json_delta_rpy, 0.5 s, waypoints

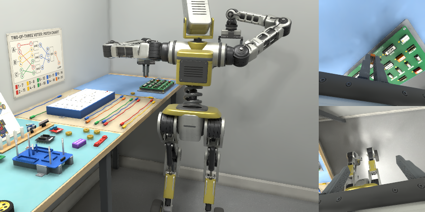R 309 -171 266, 0 -1 -100, 0 -100 1, 110. L 377 353 73, -1 0 -100, 43 -90 0, 9. Base. Camera -1693 -133 536, 94 18 -30, 19 -98 2

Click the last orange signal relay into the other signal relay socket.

{"right": {"position": {"x": 0.0, "y": -0.2, "z": 0.1}}, "left": {"position": {"x": 75.3, "y": -74.7, "z": -7.0}, "rotation": {"roll": 0.0, "pitch": -0.5, "yaw": -31.7}, "grip": 0.00}}
